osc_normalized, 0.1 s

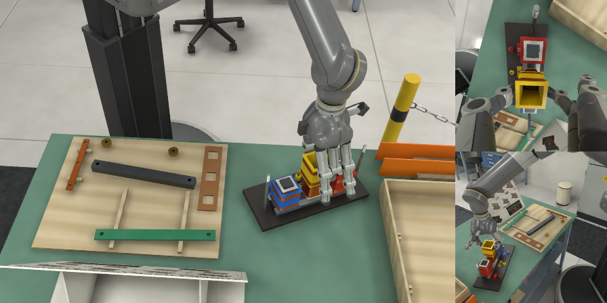R 736 -61 953, 1 0 -100, 91 -42 1, 49, tips 0 -37 175, 30 102 174, 0 35 178, -30 96 176. Base. Camera 1080 -723 1795, -46 48 -75, 72 70 1

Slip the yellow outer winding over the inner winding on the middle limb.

[0.000, 0.001, -0.045, 0.000, 0.000, 0.000, 0.55, 0.000, 0.000, 0.000, 0.000, 0.000, 0.000, 0.000, 0.000, 0.000, 0.000, 0.000, 0.000, 0.000, 0.000, 0.000]
